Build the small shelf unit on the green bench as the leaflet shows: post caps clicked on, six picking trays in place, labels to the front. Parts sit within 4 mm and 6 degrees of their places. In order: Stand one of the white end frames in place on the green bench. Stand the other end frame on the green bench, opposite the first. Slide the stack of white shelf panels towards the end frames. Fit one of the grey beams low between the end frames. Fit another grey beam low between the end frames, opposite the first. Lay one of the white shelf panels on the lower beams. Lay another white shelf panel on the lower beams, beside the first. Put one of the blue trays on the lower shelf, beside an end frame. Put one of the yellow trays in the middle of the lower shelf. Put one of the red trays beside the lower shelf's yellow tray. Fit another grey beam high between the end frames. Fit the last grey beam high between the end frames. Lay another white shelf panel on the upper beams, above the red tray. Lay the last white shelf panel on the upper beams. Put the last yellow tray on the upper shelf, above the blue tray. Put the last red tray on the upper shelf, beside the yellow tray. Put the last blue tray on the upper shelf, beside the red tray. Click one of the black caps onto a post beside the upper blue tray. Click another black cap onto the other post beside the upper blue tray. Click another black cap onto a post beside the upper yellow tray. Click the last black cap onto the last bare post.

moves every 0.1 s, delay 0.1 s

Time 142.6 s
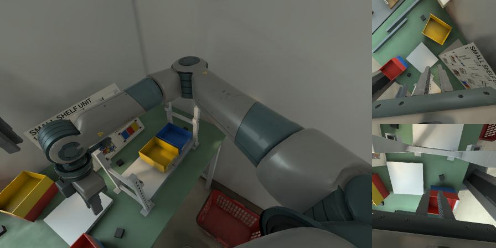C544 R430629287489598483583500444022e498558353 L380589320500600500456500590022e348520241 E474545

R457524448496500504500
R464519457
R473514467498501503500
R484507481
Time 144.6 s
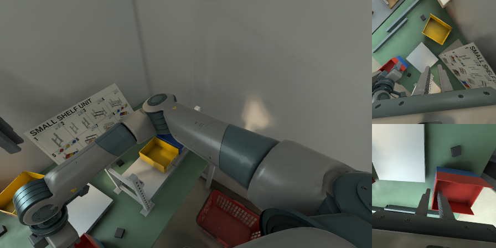C544 R413651268485596478583500444016e485575340 L381590320500600500456500590022e348521242 E474545

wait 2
R501498499
R501494499
R501489499
R501481499
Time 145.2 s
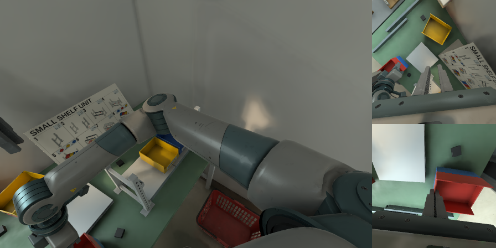C544 R413651268486597478583500444002e485574340 L381590320500600500456500590022e348521242 E474545

R501475499
R502474500
R502478500
R502486500
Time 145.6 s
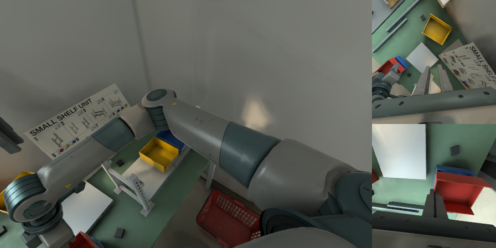C544 R413644268485597478583500444002e484570341 L381590320500600500456500590022e348521242 E474545

hold
hold
hold
hold
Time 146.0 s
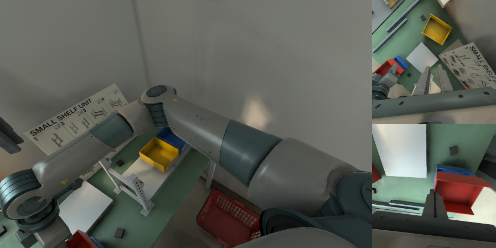C544 R413641268486597478583500444002e484569341 L381590320500600500456500590022e348521242 E474545

R503492504
R505483510
R509468520
R513457528
R515447534
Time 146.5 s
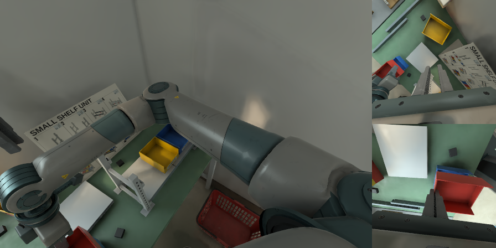C544 R415636272485596478583500444002e488564345 L381590320500600500456500590022e348521242 E474545

R517444536
R517442537
R517441537500499500500
R517441538
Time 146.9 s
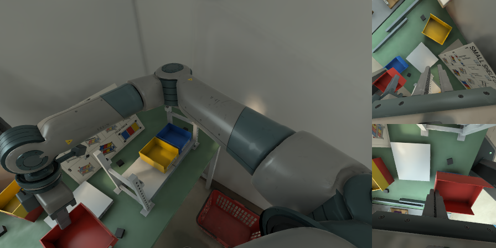C544 R420618283485596478583500444002e497552352 L381590320500600500456500590022e348521241 E474545

R517441538
R518444541
R519449544
R522461551
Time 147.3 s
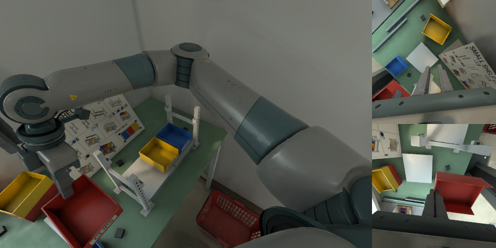C544 R425600296485596478583500445002e507542357 L381590320500600500456500590022e348521241 E474545

R525474557500499500500
R527486562
R528493564
R528496565
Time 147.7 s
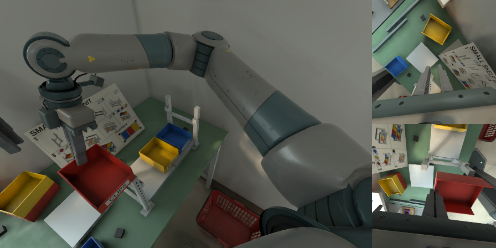C544 R432591315485596478584500445002e521541363 L381590320500600500456500590022e348521241 E474545

R529498565500499499500e541504511
R529498565
R528501563
R523513554
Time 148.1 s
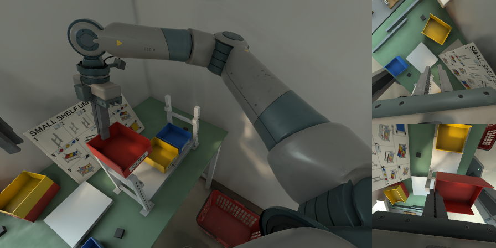C544 R440591336486596477584500446002e534542366 L380590320500600500456500590022e348521241 E474545

R517528540
R508544521
R500553504
R496559493
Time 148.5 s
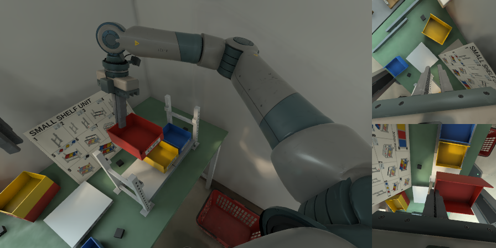C544 R445600348486596477584499446002e538549367 L380590320500600500456500590022e348521241 E474545

R494561488
R494561487
R495559487
R495549489
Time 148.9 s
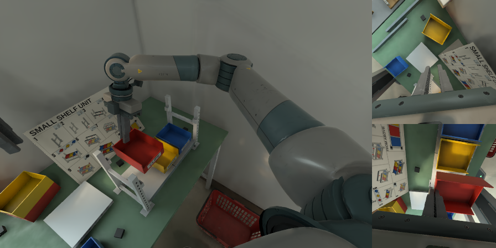C544 R443620345486596477584499446002e537561366 L380590320500600500456500590022e348521241 E474545

R497537492
R499522495
hold
hold
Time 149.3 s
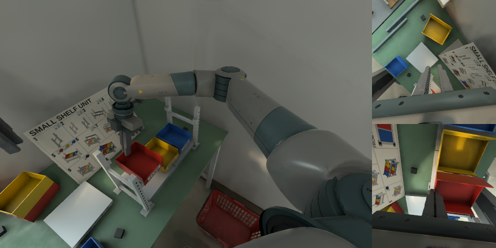C544 R441631343486596477584500446002e536566365 L380590320500600500456500590022e348521241 E474545

hold
hold
R499500497
R497503494500499500500e494501499
R496507492e494501499
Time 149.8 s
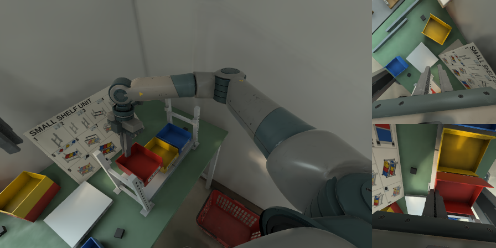C544 R441633342486596477584500446002e535567365 L380590320500600500456500590022e348521241 E474545

R497512492e493507498
R498521494e496514497
R500531496e497520496
R501534499e499520496
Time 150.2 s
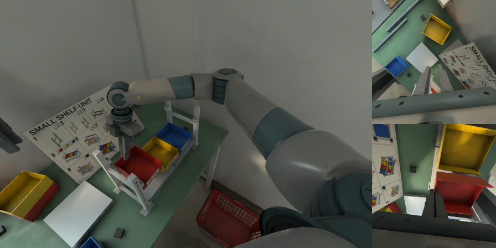C544 R440637340486596477585500447002e534570364 L380589320500600500456500590022e348520241 E474545

R501532499
R501524500
R501517499500500501520
hold
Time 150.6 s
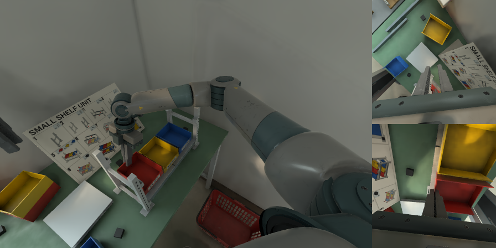C544 R440647340486596477585500447002e534575363 L380589320500600500456500590022e348520241 E474545

hold
hold
hold
hold
R502498500 L501497499
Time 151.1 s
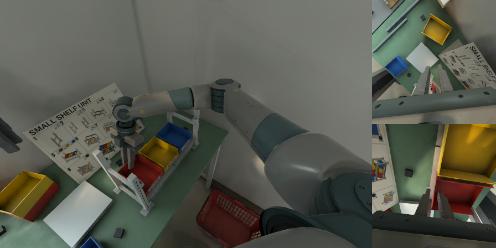C544 R440649340486596477585500447022e534575363 L380589320500600500456500590022e348520241 E474545

R502494500e498495499 L501493499e501495503
R502487500e498488499 L502487499e501488503
R501480499e498480499 L502479499e501481503
R501473499e498475500 L502473499e501476503
R501467499e498471500 L502467499e501472503
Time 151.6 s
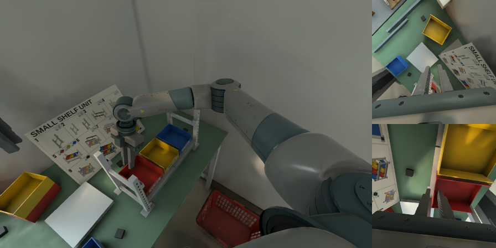C544 R440649340486596477585500447022e534574363 L380589320500600500456500590022e348519241 E474545

R501465499e498470500 L501465500e501471503
R501466500e498470500 L502466500e501470503
R502469500e498471500 L502468500e501471503
R501471500e498473499 L502471500e501473503
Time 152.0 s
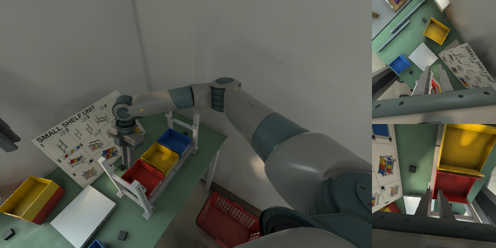C544 R440647340486596477585500447022e534573364 L380587320500600500456500590022e348518241 E474545

R501472499e498473499 L501471499e501473503
R501471499e498473499 L501471499e501473503
R502471499e498473499 L501471499e501473503
R502470499e498473499 L502471499e501473503
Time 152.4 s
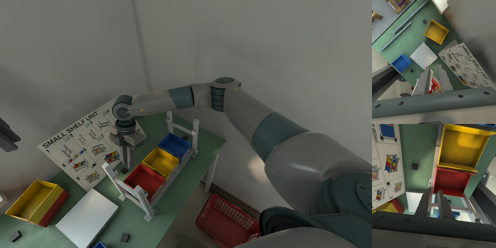C544 R440647340486596477585500447022e534573363 L380587320500600500456500590022e348518241 E474545

R502471500e498473499 L502471499e501473503
R501472500e498473499 L502472500e501473503
R501472500e498473499 L502471500e501473503
R501472499e498474499 L502472500e501473503
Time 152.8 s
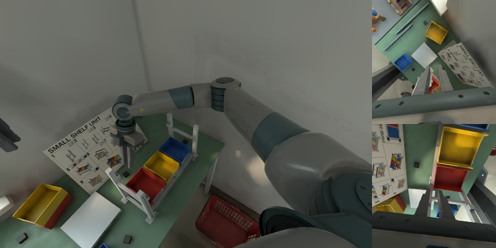C544 R440647340486596477585500447022e534573363 L380587320500600500456500590022e348518241 E474545

R502471499e498473499 L502471499e501474503
R502472499e498474499 L502471499e501474503
R502474499e498475499 L502474499e500475503
R501480499e498479498 L501480499e500478503
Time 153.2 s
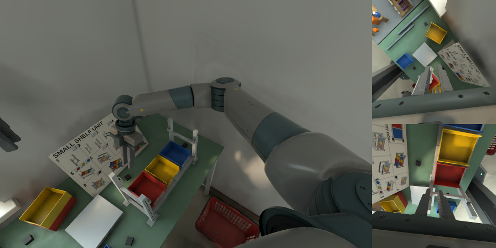C544 R440647340486596477585500447022e534573363 L380587320500600500456500590022e348518241 E474545

R501487500 L501487499e500486503
Le500493502
L502497499
R502498499
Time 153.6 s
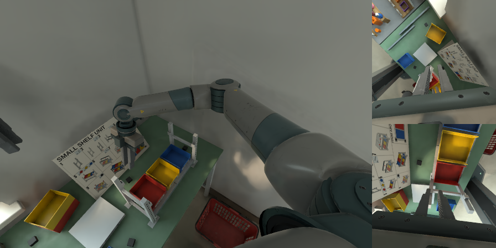C544 R440649340486596477585500447022e534575363 L380589320500600500456500590022e348520241 E474545

hold
hold
L502498499
E504501
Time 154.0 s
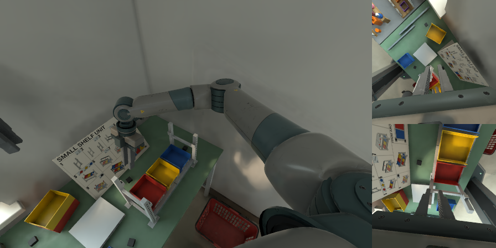C544 R440649340486596477585500447022e534575363 L380589320500600500456500590022e348520241 E474545

E522506
E552513
E587522
E616529
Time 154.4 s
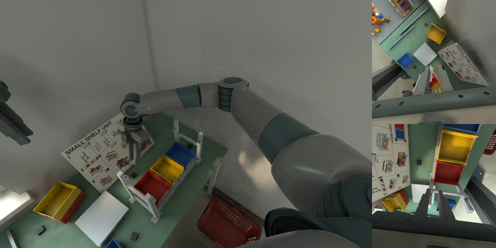C546 R448649345484596478580500441022e544575360 L388589329500600500463500593022e349520253 E479546

R501499499 E633534
E634534
E619531
E591523
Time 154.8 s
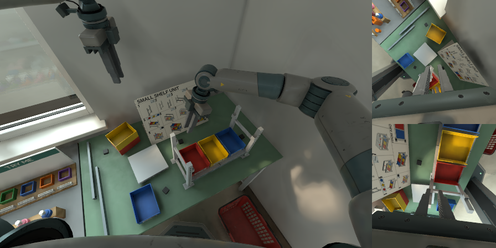C554 R520646357475596491534500406022e608572317 L460586377500600500521500598022e386517335 E512554

E555514
hold
hold
hold
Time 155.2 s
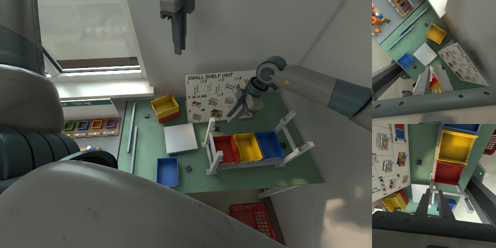C558 R549645350473596497510500401022e625571290 L496585384500600500544500590022e414516361 E526558

hold
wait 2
R509497495500500499500 L496506499500496499500
R519495491500499498500 L490515499500492499500
R536492485501497496500 L481527500499486498500
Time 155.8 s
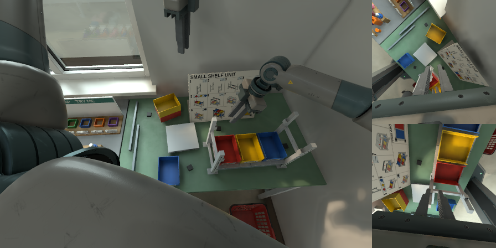C558 R551645349474596498509500400022e627571287 L497586384500600500543500590022e414517362 E527558

R549489479501495494500 L475536501499481498500
R560487475501495493500 L471542502499477497500
R565487472501494493500 L469545502500476497503
R567486472501494493500 L468546502500475497500e470524491
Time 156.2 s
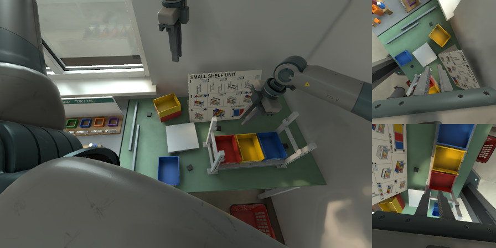C558 R567642343480598498514501401022e637566278 L489598385503600499523500597024e405525360 E527558

R568486472501494493500 L468546502500475497500e471523490
R568486472500494493500 L468546502500475497500e472522489
R568486472501494493500 L468546502500475497500
R568486472501494493500 L468547503501476497500
